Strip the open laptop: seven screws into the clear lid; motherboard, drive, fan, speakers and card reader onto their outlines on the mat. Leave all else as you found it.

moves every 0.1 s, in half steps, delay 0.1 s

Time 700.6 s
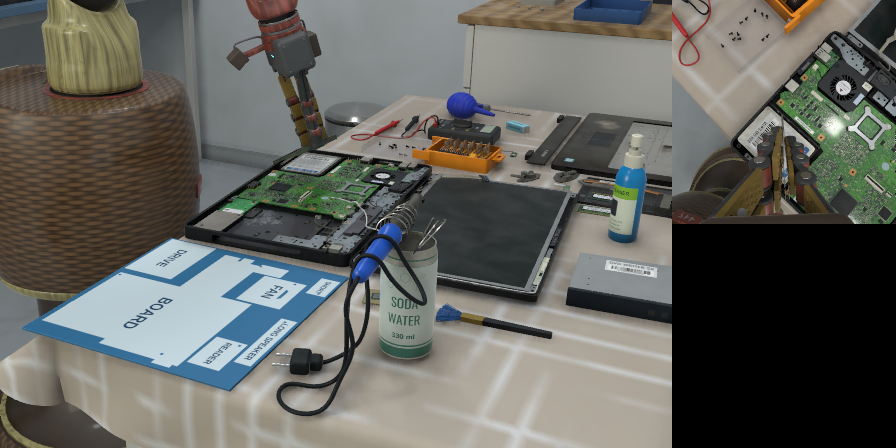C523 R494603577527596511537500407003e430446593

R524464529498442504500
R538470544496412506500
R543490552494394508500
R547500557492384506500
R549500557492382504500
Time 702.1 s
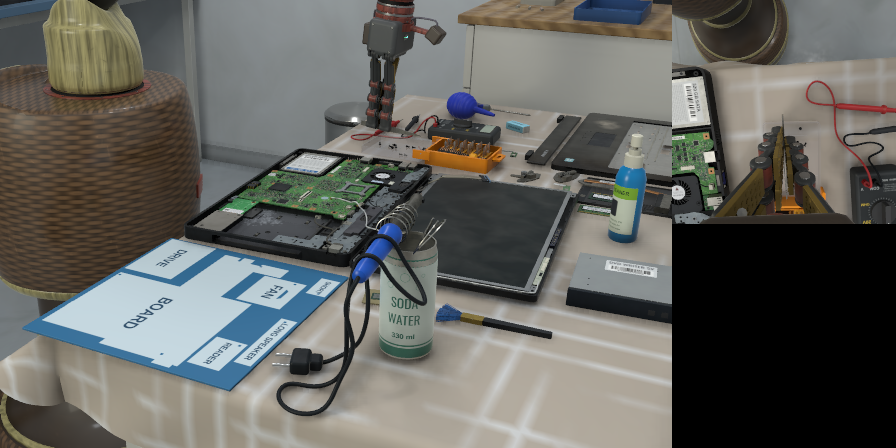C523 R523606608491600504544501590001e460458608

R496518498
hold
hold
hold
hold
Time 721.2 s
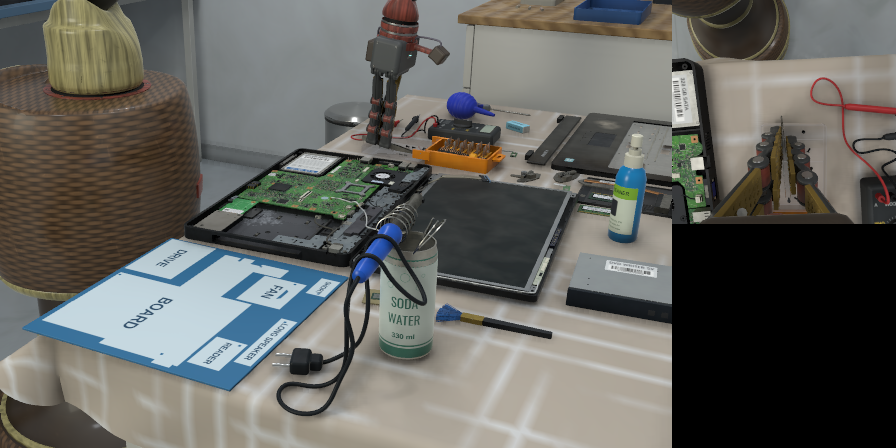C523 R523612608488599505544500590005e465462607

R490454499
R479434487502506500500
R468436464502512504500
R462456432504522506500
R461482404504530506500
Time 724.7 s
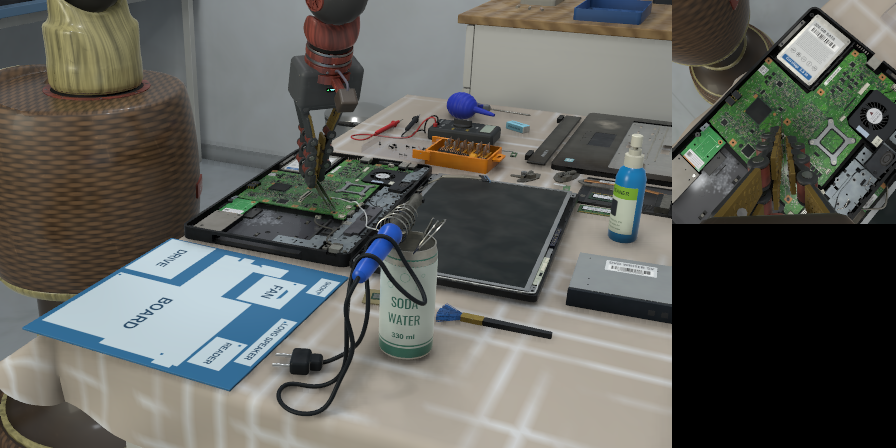C523 R494606542489596527593500538005e448461567

R500500500
R500500498
R500498498
hold
hold
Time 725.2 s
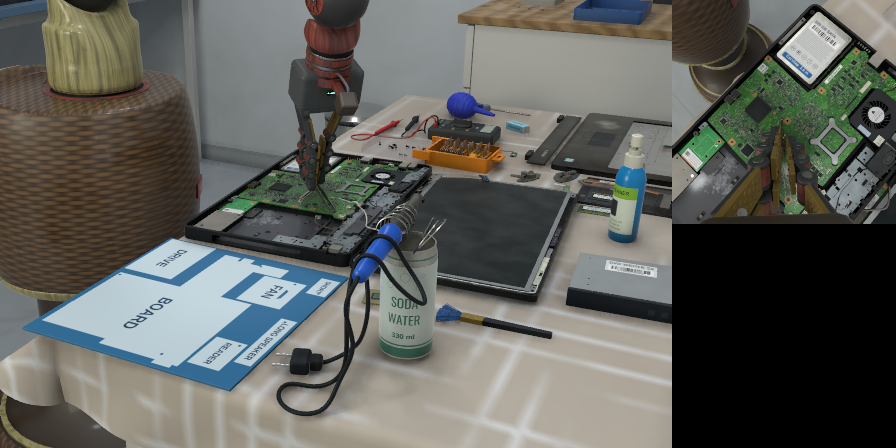C523 R494606541489596527593500538005e449462567

hold
R498496502500500500495
hold
hold
hold
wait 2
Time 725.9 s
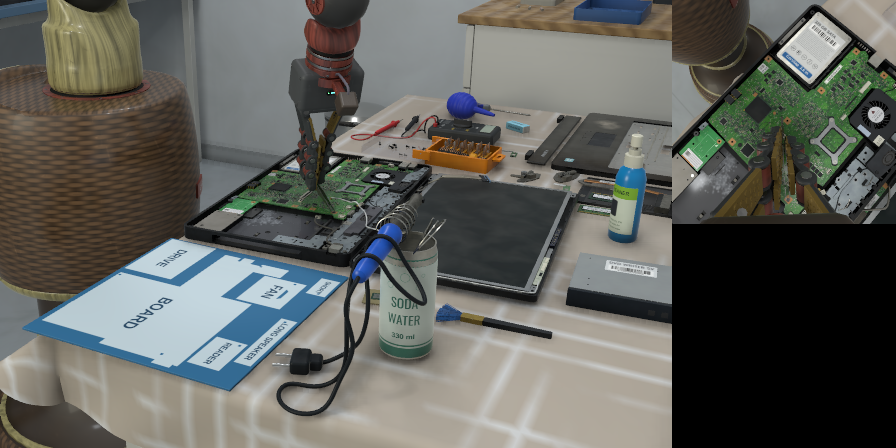C523 R494606541489596527593500538003e449462567

hold
hold
hold
R498494502
R498490502
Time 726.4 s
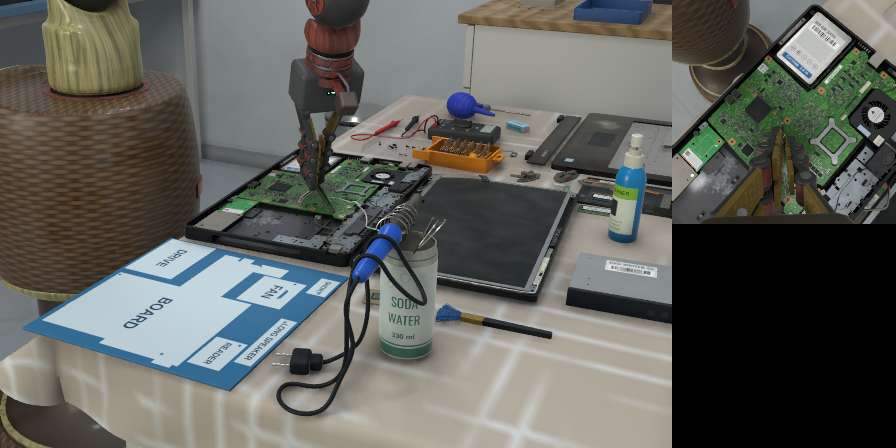C523 R494606541489596527592500538003e449462567

R498486502
R498484500
R498482500
R498486502
R498490502
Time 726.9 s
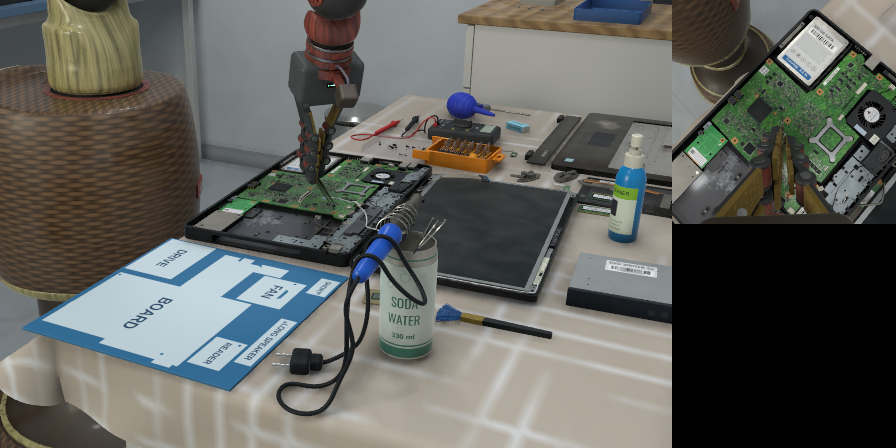C523 R494603541489596527593500538003e447460568

hold
hold
hold
hold
hold
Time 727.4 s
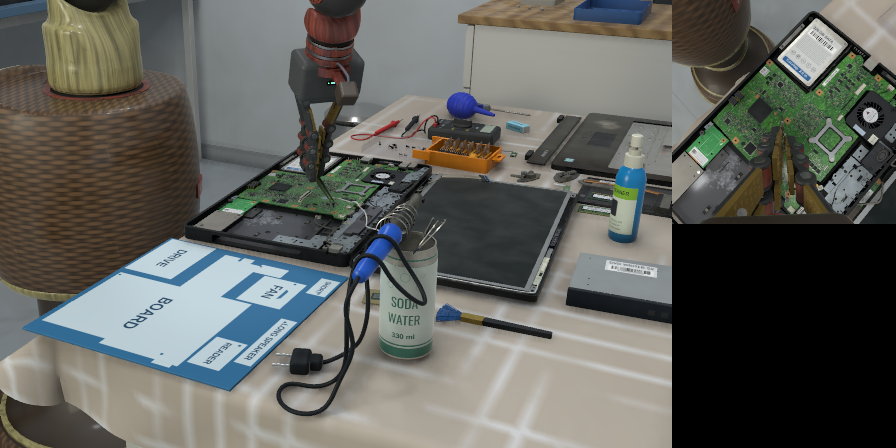C523 R494603541489596527593500538003e447460568

R500482528
R501468558
R501470590
R502486606
R508498613500496500500
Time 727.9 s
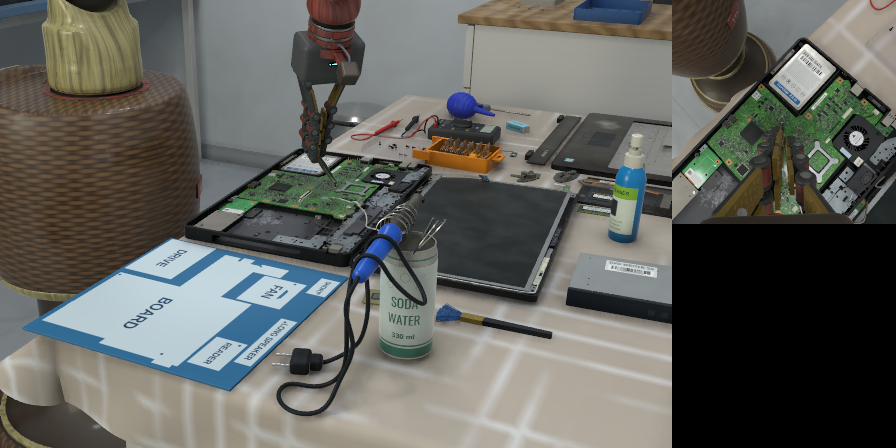C523 R495599557489596526592500538003e445455578

R518500611498490498500
R528500612496480498500
R538500608494472496500
R550498603492464494500
R559498597493458490500
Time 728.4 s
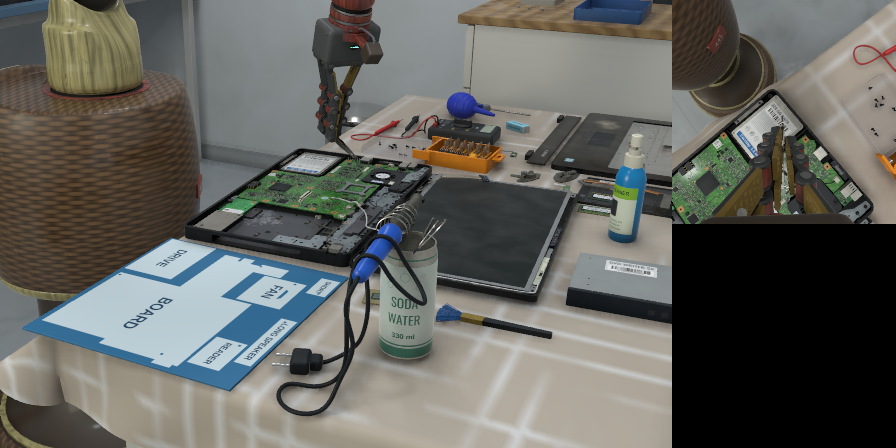C523 R502600581486597520585501552003e447453590

R567498594491454487500
R569500590491452487500
R565506584493454488500
R556516571495458488500
R534534544496474492500
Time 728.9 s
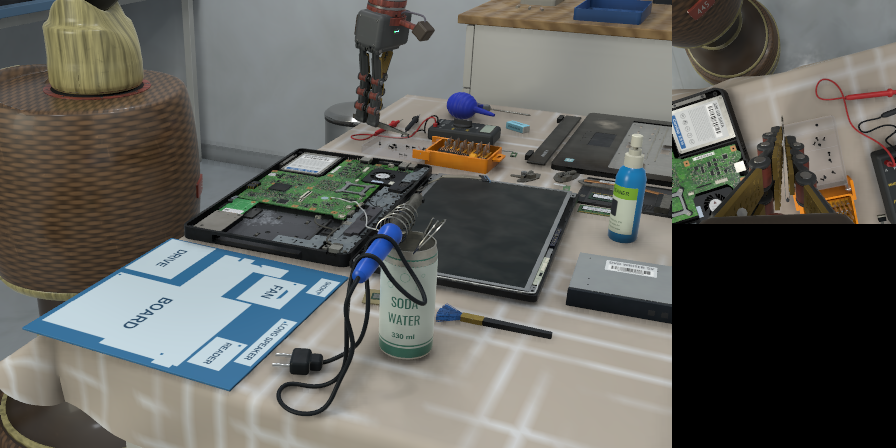C523 R520601606490599505556501583003e456456606

R515546517500488496500
R502548502
R500534496
R498516498500500498500
hold
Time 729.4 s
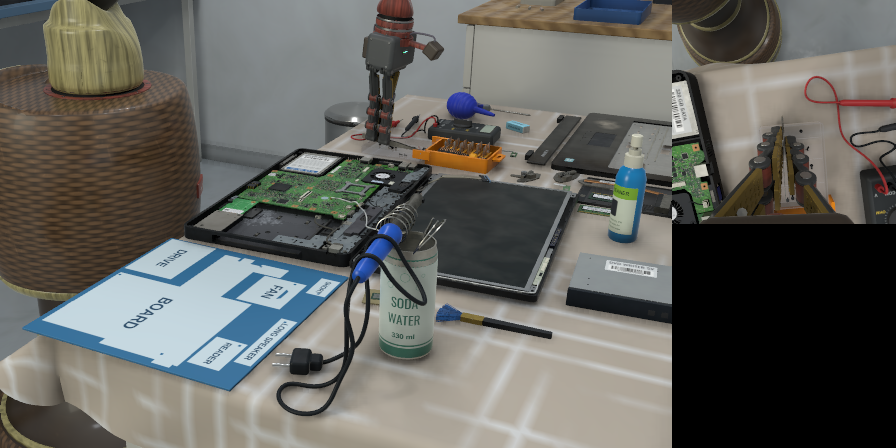C523 R523611608491600505552500586003e462461607

R498498500
hold
hold
R498498498500500500510
hold
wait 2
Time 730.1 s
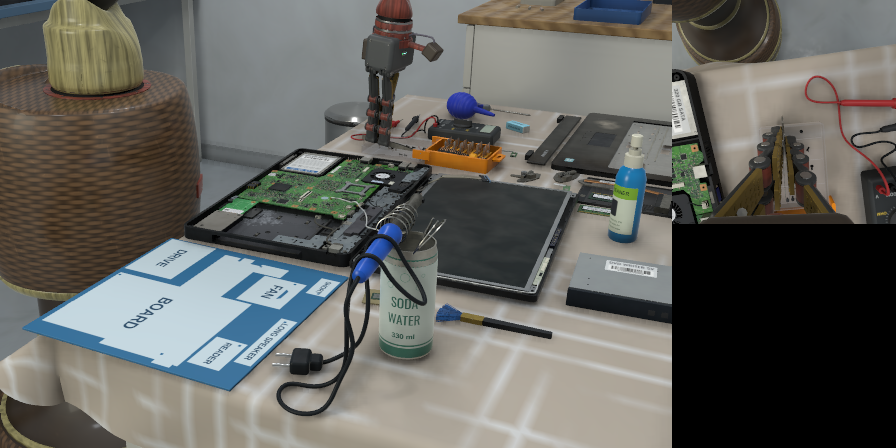C523 R523611608492600505551500586003e462461607

hold
hold
R500498498502500502500
R502498498504500506500
R502498498504500506494
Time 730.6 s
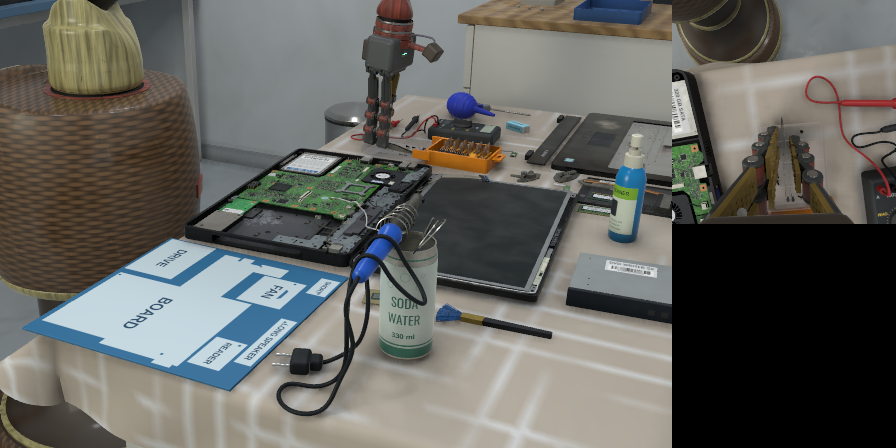C523 R523611608491599506551500586013e462461607

R500498498
hold
hold
Re518500499
hold
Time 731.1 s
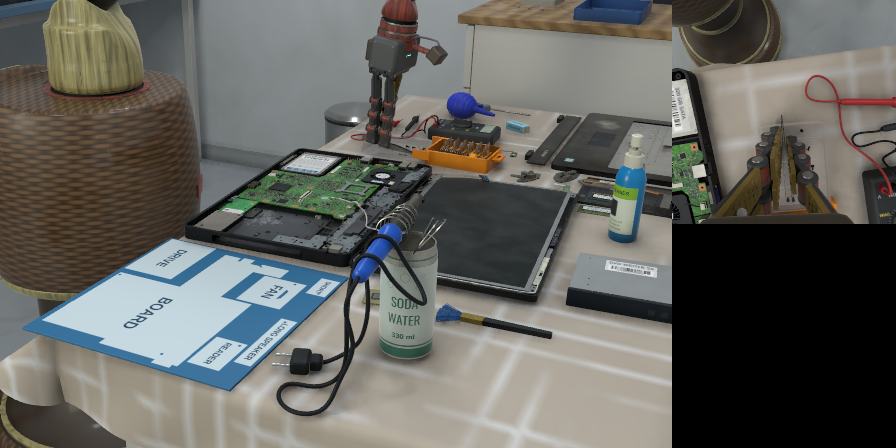C523 R523611608489599507551500586004e464462606

hold
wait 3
R498498498
R498498496
hold
R498496498
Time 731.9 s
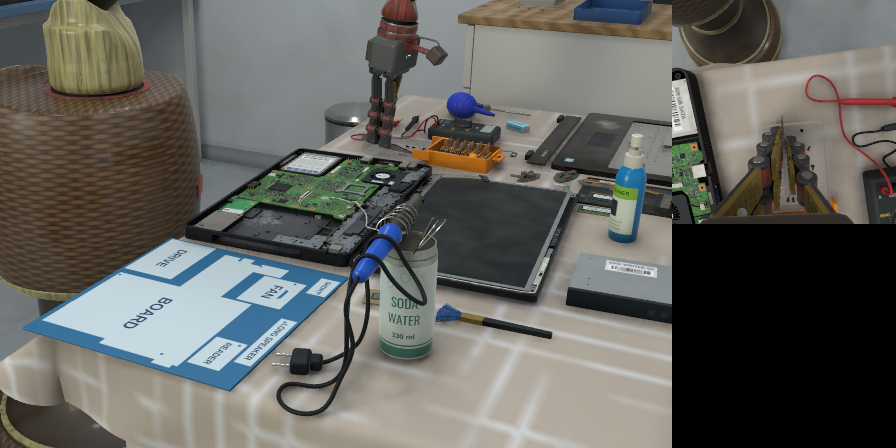C523 R523611608489599507551500586004e464462606

hold
hold
R498498500500500500508
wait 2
R498496498
hold
